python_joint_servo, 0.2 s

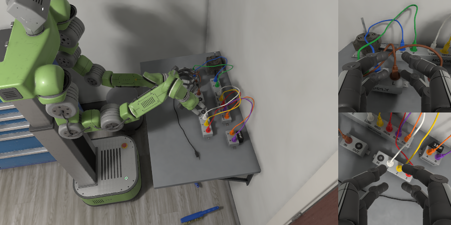R joints -1 -8 84 49 47 -119 103, 619 -157 163, 46 13 -88, 49 -86 13, 24, tips 18 -20 147, 18 20 146, -18 20 147, -18 -20 147. L joints -21 -22 48 75 -36 -47 149, 648 106 77, 95 14 -28, 13 -99 -5, 21, tips 19 19 147, 18 -19 147, -18 -19 147, -18 19 147. Torso joints 678. Base. Camera 440 -899 1246, 3 56 -82, 99 -14 -6
right.servo_j([-0.021, -0.135, 1.459, 0.850, 0.823, -2.079, 1.792])
right.gripper.move(0.024)
right.move_thumb(0.018, -0.020, 0.147)
right.move_index(0.018, 0.020, 0.146)
right.move_middle(-0.018, 0.020, 0.147)
right.move_ring(-0.018, -0.020, 0.147)
left.servo_j([-0.370, -0.383, 0.843, 1.307, -0.622, -0.813, 2.593])
left.gripper.move(0.021)
left.move_thumb(0.019, 0.019, 0.147)
left.move_index(0.018, -0.019, 0.147)
left.move_middle(-0.018, -0.019, 0.147)
left.move_ring(-0.018, 0.019, 0.147)
torso.move(0.678)
base.move(0.000, 0.000, 0.000)

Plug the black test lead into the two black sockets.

right.servo_j([0.026, -0.090, 1.448, 0.793, 0.906, -2.158, 1.649])
right.move_ring(-0.018, -0.020, 0.146)
left.servo_j([-0.384, -0.469, 0.917, 1.380, -0.538, -0.869, 2.503])
left.gripper.move(0.024)
left.move_index(0.018, -0.021, 0.147)
left.move_middle(-0.018, -0.020, 0.147)
left.move_ring(-0.018, 0.021, 0.147)
